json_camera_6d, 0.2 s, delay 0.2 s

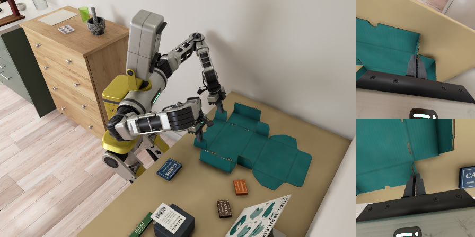R 107 99 1389, 18 79 59, -53 58 -62, 5. L 232 -43 1537, 33 80 49, 52 -59 62, 2. Base. Camera 1082, -3 -74 -68
{"right": {"position": [0.107, 0.099, 1.389], "rotation": [0.830, 0.204, -0.519, -0.528, 0.584, -0.616], "gripper": 0.005}, "left": {"position": [0.232, -0.043, 1.537], "rotation": [-0.788, -0.057, 0.613, 0.522, -0.591, 0.615], "gripper": 0.002}, "base": [0.000, 0.000, 0.000]}

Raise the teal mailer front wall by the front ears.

{"right": {"position": [0.109, 0.099, 1.388], "rotation": [0.838, 0.235, -0.492, -0.526, 0.585, -0.618], "gripper": 0.000}, "left": {"position": [0.235, -0.042, 1.536], "rotation": [-0.801, -0.098, 0.590, 0.524, -0.590, 0.614], "gripper": 0.000}, "base": [0.000, 0.000, 0.000]}
